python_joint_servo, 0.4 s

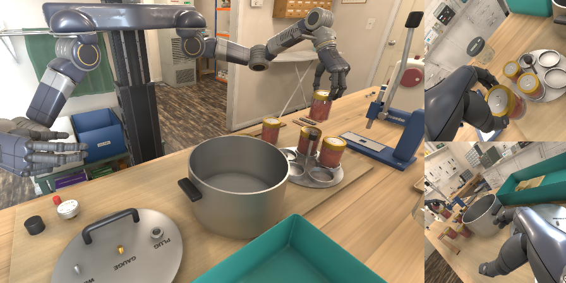R joints 67 49 -37 75 107 -99 11, 455 -300 205, -25 91 -34, 96 27 0, 80, tips 15 -1 124, 24 94 125, 6 95 125, -10 40 66, -21 39 60. L joints 62 81 -53 68 76 -85 -17, 568 431 215, -1 1 -100, -96 27 1, 58, tips 15 -10 124, 24 -83 125, 6 -83 125, -10 -41 57, -22 -41 52. Torso joints 589. Base. Camera 966 -279 450, -72 48 -50, 55 83 0
right.servo_j([1.162, 0.854, -0.644, 1.317, 1.869, -1.736, 0.186])
right.gripper.move(0.080)
right.move_thumb(0.015, -0.001, 0.124)
right.move_index(0.024, 0.094, 0.125)
right.move_middle(0.006, 0.095, 0.125)
right.move_ring(-0.010, 0.040, 0.066)
right.move_little(-0.021, 0.039, 0.060)
left.servo_j([1.079, 1.406, -0.916, 1.194, 1.320, -1.480, -0.294])
left.gripper.move(0.058)
left.move_thumb(0.015, -0.010, 0.124)
left.move_index(0.024, -0.083, 0.125)
left.move_middle(0.006, -0.083, 0.125)
left.move_ring(-0.010, -0.041, 0.057)
left.move_little(-0.022, -0.041, 0.052)
torso.move(0.589)
base.move(0.000, 0.000, 0.000)

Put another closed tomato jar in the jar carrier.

right.servo_j([1.162, 0.851, -0.645, 1.317, 1.868, -1.736, 0.183])
right.move_middle(0.006, 0.094, 0.125)
right.move_little(-0.022, 0.040, 0.059)
left.servo_j([0.978, 1.404, -0.952, 1.399, 1.273, -1.496, -0.038])
left.gripper.move(0.043)
left.move_thumb(0.016, -0.031, 0.121)
left.move_index(0.023, -0.072, 0.124)
left.move_middle(0.006, -0.073, 0.123)
left.move_ring(-0.011, -0.042, 0.056)
left.move_little(-0.021, -0.041, 0.051)
torso.move(0.590)
